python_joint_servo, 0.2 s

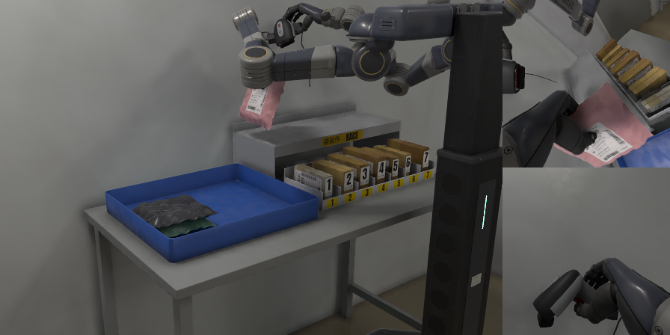R joints 4 68 -45 98 2 -65 46, 606 58 1335, 74 33 -59, 59 12 80, 37, tips 15 17 124, 21 69 125, 4 70 125, -12 69 122, -28 67 109. L joints 52 88 -68 79 110 -88 -60, 513 220 1157, 12 6 -99, -4 100 6, 3, tips 16 -25 123, 20 -43 123, 5 -43 123, -12 -47 122, -28 -88 110. Torso joints 659. Base. Camera -968 1355 1461, 77 -56 -30, -58 -81 -1
right.servo_j([0.074, 1.179, -0.789, 1.710, 0.027, -1.142, 0.811])
right.gripper.move(0.037)
right.move_thumb(0.015, 0.017, 0.124)
right.move_index(0.021, 0.069, 0.125)
right.move_middle(0.004, 0.070, 0.125)
right.move_ring(-0.012, 0.069, 0.122)
right.move_little(-0.028, 0.067, 0.109)
left.servo_j([0.905, 1.542, -1.190, 1.374, 1.920, -1.543, -1.050])
left.gripper.move(0.003)
left.move_thumb(0.016, -0.025, 0.123)
left.move_index(0.020, -0.043, 0.123)
left.move_middle(0.005, -0.043, 0.123)
left.move_ring(-0.012, -0.047, 0.122)
left.move_little(-0.028, -0.088, 0.110)
torso.move(0.659)
base.move(0.000, 0.000, 0.000)

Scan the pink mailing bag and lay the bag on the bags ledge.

right.servo_j([0.161, 1.218, -0.741, 1.753, 0.153, -1.163, 0.741])
right.gripper.move(0.023)
right.move_thumb(0.017, 0.046, 0.117)
right.move_index(0.020, 0.055, 0.121)
right.move_middle(0.004, 0.062, 0.123)
right.move_ring(-0.012, 0.063, 0.120)
left.servo_j([0.817, 1.557, -1.201, 1.399, 1.866, -1.430, -1.021])
left.gripper.move(0.000)
left.move_thumb(0.016, -0.041, 0.119)
left.move_index(0.019, -0.034, 0.118)
left.move_middle(0.004, -0.041, 0.122)
left.move_ring(-0.012, -0.047, 0.121)
left.move_little(-0.028, -0.089, 0.110)
torso.move(0.657)
